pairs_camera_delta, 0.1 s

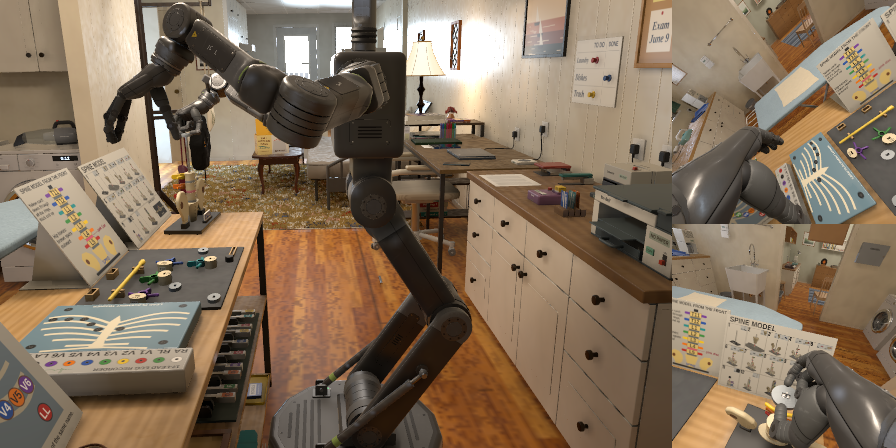R -514 -299 1897, -1 98 -21, -100 0 6, 14, tips 17 26 107, 18 66 108, 6 44 67, -10 42 60, -21 40 54. L -372 -174 1089, 3 97 24, 100 -4 3, 96, tips 15 12 123, 21 -106 124, 4 -106 125, -13 -107 122, -28 -104 102. Base. Camera 1297, -2 -96 -27

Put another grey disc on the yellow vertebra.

R: position x=+1 y=+7 z=+1 rotation rx=+0.0 ry=+0.0 rz=-0.1 grip=-14 thumb thumb_x=+0 thumb_y=+2 thumb_z=-2 index index_x=+1 index_y=-4 index_z=-2 middle middle_x=+0 middle_y=+0 middle_z=+0 little little_x=+1 little_y=+0 little_z=-1 | L: position x=+0 y=+0 z=+0 | base forward=+0 left=+0 turn_left=+0.0
